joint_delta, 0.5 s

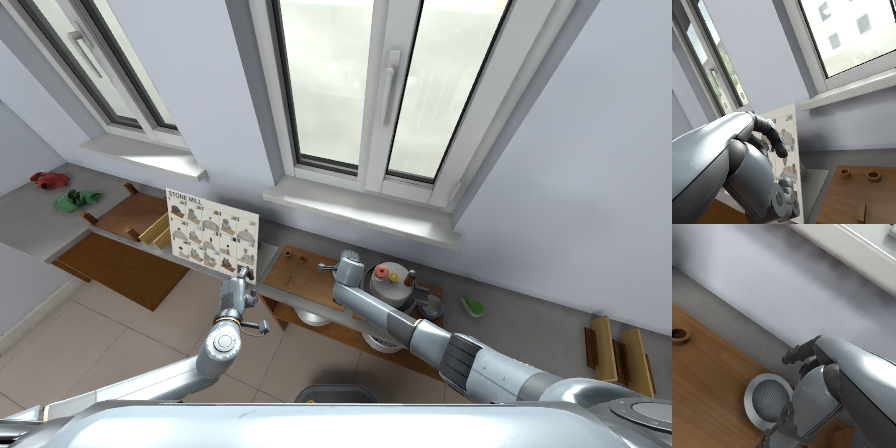R joints 20 10 -55 64 -16 -50 88, 556 -25 67, 4 14 -99, 97 -26 0, 71, tips 17 -13 122, 29 105 124, 6 44 75, -13 40 67. L joints -9 65 -57 112 -61 -58 142, 422 254 211, 57 -9 -81, -78 -37 -51, 13, tips 17 -26 108, 26 -67 109, 6 -44 75, -13 -40 67. Torso joints 838. Base. Head 0 50. Camera 127 0 849, 64 0 -77, 0 -100 0

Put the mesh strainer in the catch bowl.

R531469498376493575530500t500500501i500500500m500499500r500500499 L499501500500499500501501t500501500i500500500m500500499r500500499 B500500500 E501500
